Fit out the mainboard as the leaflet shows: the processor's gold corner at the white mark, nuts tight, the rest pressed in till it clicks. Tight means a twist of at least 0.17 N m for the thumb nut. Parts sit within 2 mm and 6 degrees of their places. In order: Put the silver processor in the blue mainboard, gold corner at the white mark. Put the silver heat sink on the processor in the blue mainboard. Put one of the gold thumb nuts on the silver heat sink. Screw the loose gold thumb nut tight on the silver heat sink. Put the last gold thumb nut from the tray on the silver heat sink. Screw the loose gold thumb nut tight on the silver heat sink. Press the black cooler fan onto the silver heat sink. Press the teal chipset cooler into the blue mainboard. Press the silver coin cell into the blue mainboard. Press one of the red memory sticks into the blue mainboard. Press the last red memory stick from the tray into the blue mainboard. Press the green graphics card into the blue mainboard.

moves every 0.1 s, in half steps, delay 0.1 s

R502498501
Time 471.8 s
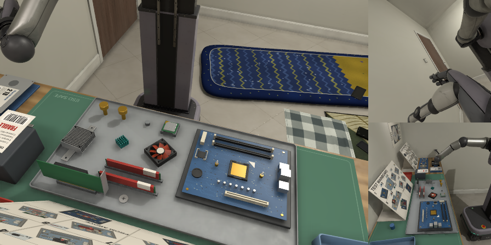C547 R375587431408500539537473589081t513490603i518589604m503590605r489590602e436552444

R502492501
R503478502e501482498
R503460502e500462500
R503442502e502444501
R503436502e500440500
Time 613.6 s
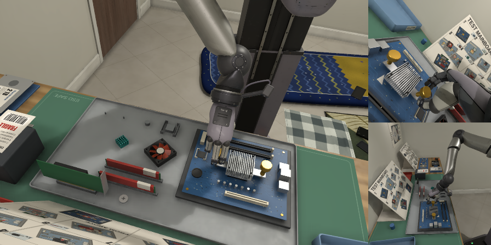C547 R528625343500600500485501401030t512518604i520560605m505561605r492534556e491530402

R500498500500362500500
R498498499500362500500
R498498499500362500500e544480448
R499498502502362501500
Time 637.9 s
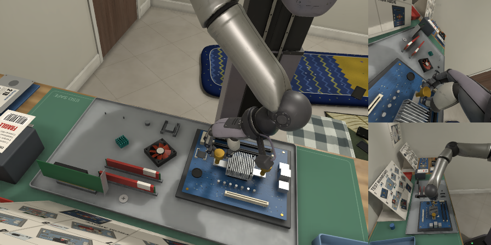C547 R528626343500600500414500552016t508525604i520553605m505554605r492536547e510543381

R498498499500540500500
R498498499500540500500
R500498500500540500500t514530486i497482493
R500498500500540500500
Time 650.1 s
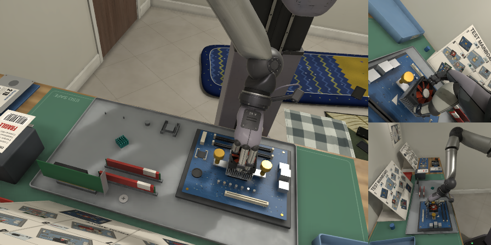C547 R541623339499600500473500404054t513505605i520571605m506571606r491536547e503525390

R502506501
hold
R502504501
R502506501
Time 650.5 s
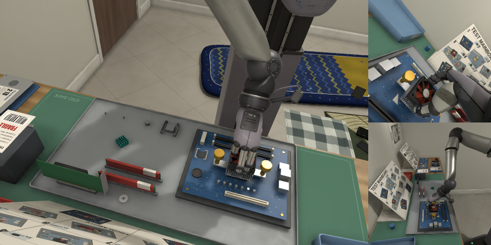C547 R541624339499600500473500404054t513505605i520571605m506571606r491536547e503525389

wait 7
R502500501
hold
hold
Rt501519498i500490499m499491498r500500501
Rt502527496i499487498m499487497
R502502501
R502504501t502527496i499486499
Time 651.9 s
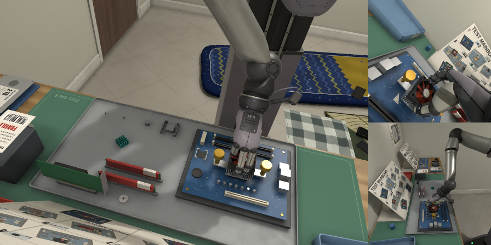C547 R541625339499600500473500404053t513505605i520570605m505571605r491536547e503526389

R502506501
R502506501t501527496r500500499
R502506501
hold
hold
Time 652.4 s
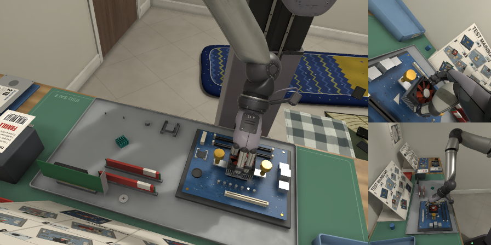C547 R541625339499600500473499404052t513506605i520571605m505571605r491536546e503527389

R502502501
R502498501
R502496501
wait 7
R502500501t500521498i499489499m500490498
Rt500507500i500496500m500497500e496506502
Rt500499500i500501500m500501500
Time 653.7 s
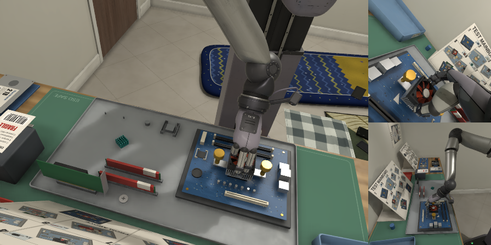C547 R541625339499600500473500404053t513506605i520571605m505571605r491536546e503526389

Rt500498500i500502500m500502500
Rt500497500i500503500m500503500
Rt500496500i500504500m500504500
Rt500495500i500507500m500507500r500499504
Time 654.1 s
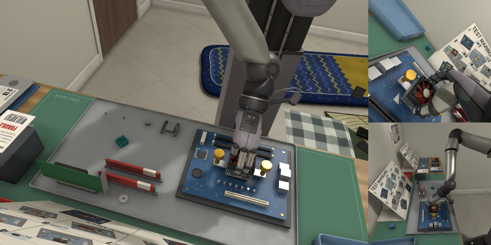C547 R540625339499600500473500404059t513502605i520573605m505573605r491536546e503527389

Rt500497500r501498506
Rt500499500r501498507
hold
Rr500500503
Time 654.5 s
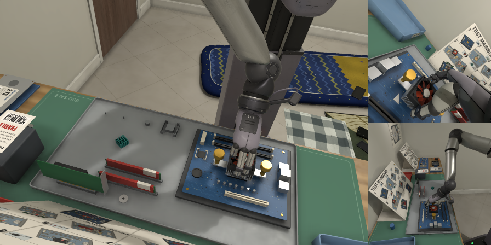C547 R540625339499600500473500404069t513499605i520580606m505580605r492534553e503527389

hold
hold
R498478503497500500500r500500501
R489460507492502501500
R470444512482506501500
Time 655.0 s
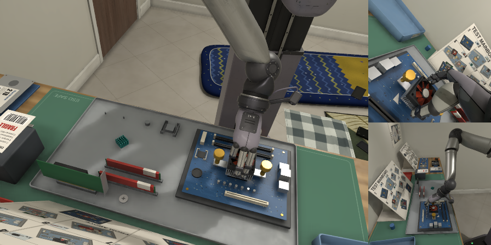C547 R540624339499600499473499404069t513499605i520580606m505580605r492534555e502527389

R453442521472510503500
R436452526463514504500
R426466528458516508500t500503500i500497500m500496500e428534581
R417486531457520509500t500511500i500489500m500488500
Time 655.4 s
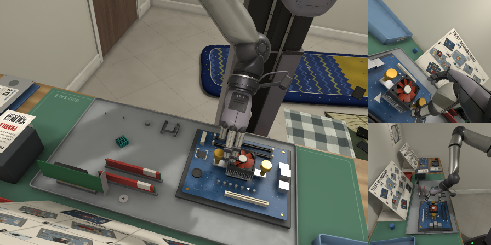C547 R532615342497599484468483407068t513499605i520580605m505580605r492534555e495525399

R407502534457522512500t500511500i500489500m500488500
R396516538463524511500t500510500i500489500m500488500
R386524537472526513500t500508500i500496500m500495500
R378528538484530510500t500503500i500495500m500496500e464550584
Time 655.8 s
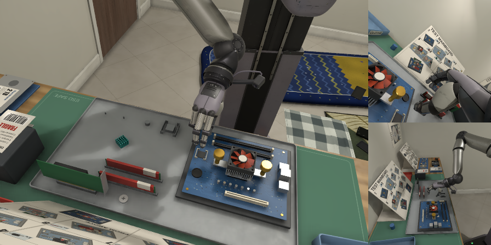C547 R516615347488592463459461418044t513510605i520567606m505566605r492534555e484533412

R375532536498530506500t500503500e472530580
R379536534512528497500t500501500i500498500e486492553
R381536531524526489500t500509499i500495499m500495499r500500499e503452515
R389532527531526484500t500502500i500498500m500498500r499500500e512432494
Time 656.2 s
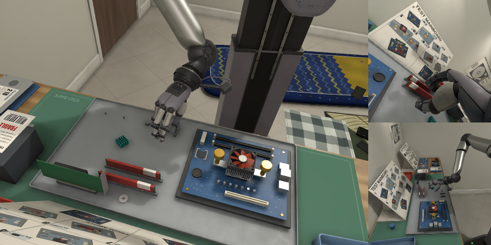C547 R495621353480591465447459425038t513514605i520564606m505564605r492534555e479539424

R396528525536524480500i500501500m500501500r500500501e518432484
R409524522536522477500i500502500r500500501e519444479
R421522519533518475500m500502500
R435522515529514477500
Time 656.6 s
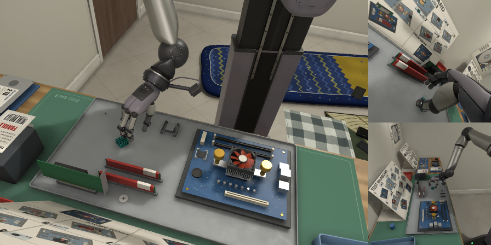C547 R478627357488598485434481428035t513516605i520563605m505564605r492534556e482528423

R449522510523512480500
R464522507517508485500
R479522504510506490500
R490516503
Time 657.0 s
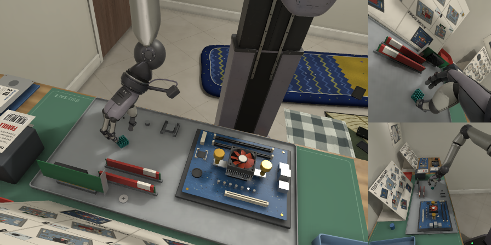C547 R470631360499600499428498431036t513516605i520563605m505564605r492534556e484524418

hold
hold
hold
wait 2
R502506501
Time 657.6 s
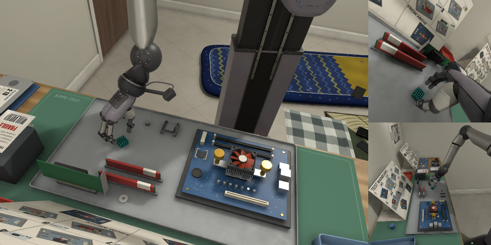C547 R469632360500600500427500431036t513516605i520563605m505564605r492534556e484525417

R502514501500502500500
R502522501
R501524498
R503522500
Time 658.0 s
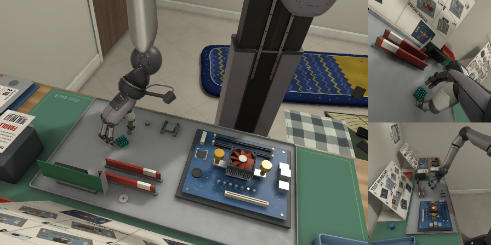C547 R469635360500600500427500432036t513516605i520563605m505564605r492534556e484527416

R503516500
R502510501
hold
hold
